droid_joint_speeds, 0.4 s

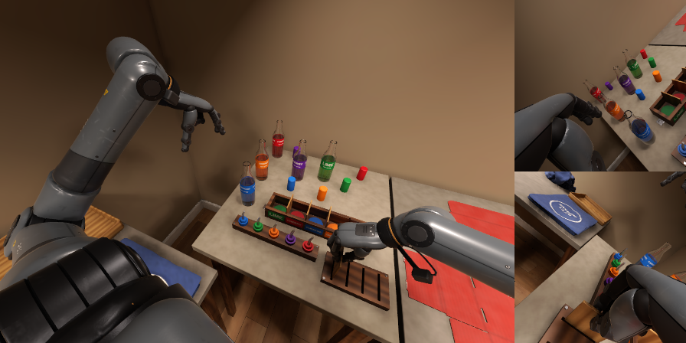R joints 76 51 -83 111 110 -43 -42, 459 35 88, -2 5 -100, -23 97 6, 0, tips 16 39 123, 24 54 125, 6 54 124, -13 41 57. L joints -13 64 50 132 78 -99 18, 400 456 327, 0 0 -100, -100 0 0, 96, tips 17 13 122, 29 -106 123, 6 -107 125, -13 -40 67. Torso joints 688. Base. Head 38 40. Camera 117 52 603, 60 47 -64, 61 -79 0

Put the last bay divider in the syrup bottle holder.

[0.14, -0.14, 0.20, -0.44, 0.31, -0.33, -0.21, 1.00, 0.000, 0.000, 0.000, 0.000, 0.000, 0.000, 0.000, 0.000, 0.000, 0.000, 0.000, 0.000, 0.01, 0.01, 0.00, -0.01, 0.01, 0.00, 0.00, 0.00, 0.000, 0.000, 0.000, 0.000, 0.000, 0.000, 0.000, 0.000, 0.000, 0.000, 0.000, 0.000, -0.005, 0.000, 0.000, 0.000, 0.00, 0.00]
